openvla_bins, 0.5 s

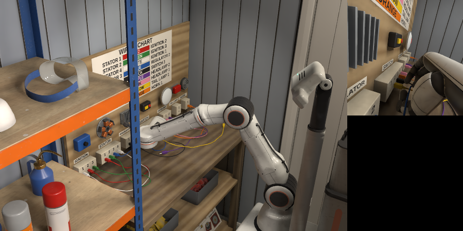R -106 96 1959, -19 44 88, 54 -70 47, 8, tips 24 45 155, 25 88 156, 9 62 102, -14 57 93, -31 56 82. Base. Camera 1011, 1 -89 -45

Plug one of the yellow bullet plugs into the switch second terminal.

119 125 134 128 128 128 0 129 130 126 129 123 126 128 128 125 128 128 126 129 128 127 128 128 128
